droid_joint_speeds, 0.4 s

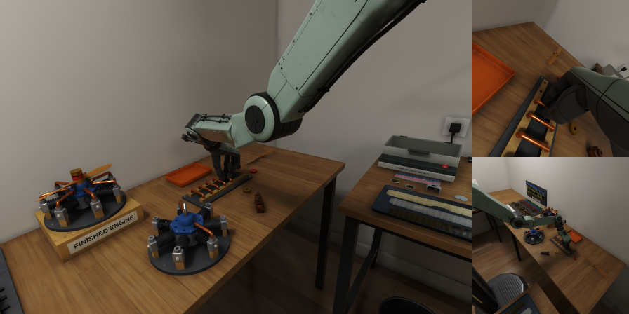R joints 12 34 47 -37 -77 86, 679 -241 40, 0 0 -100, 0 -100 0, 6, tips 20 40 149, 31 64 151, 8 65 150, -13 49 79. Torso joints 734. Base. Camera 51 380 475, 62 -68 -38, -75 -66 -5

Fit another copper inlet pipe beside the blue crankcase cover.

[0.00, -0.02, 0.06, 0.01, -0.04, -0.03, 1.00, 0.005, 0.042, -0.015, -0.005, -0.022, -0.011, -0.002, -0.022, -0.009, 0.000, 0.000, -0.012, 0.000, 0.000, 0.000, 0.000]
